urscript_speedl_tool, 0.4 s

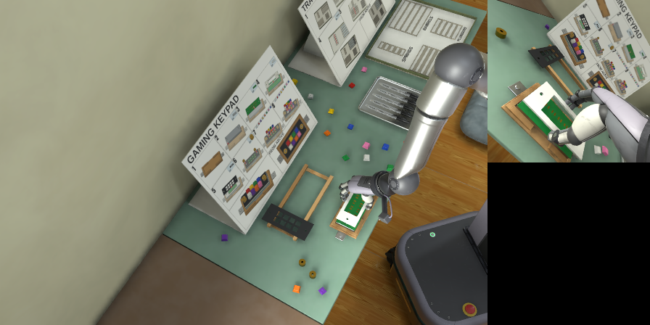R 172 1264 638, 0 100 0, -85 0 52, 51, tips 13 6 105, 20 70 106, 5 70 105, -8 35 49. Base. Camera 1312, -9 85 52, 99 10 0

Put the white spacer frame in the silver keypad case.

speedl(in_tool([0.000, 0.002, 0.006, 0.00, 0.00, 0.00]), a=5)
rq_move(142)
set_thumb([0.000, 0.000, 0.000])
set_index([0.000, 0.000, 0.000])
set_middle([0.000, 0.000, 0.000])
set_ring([0.000, 0.000, 0.000])
set_base([0.000, 0.000, 0.000])
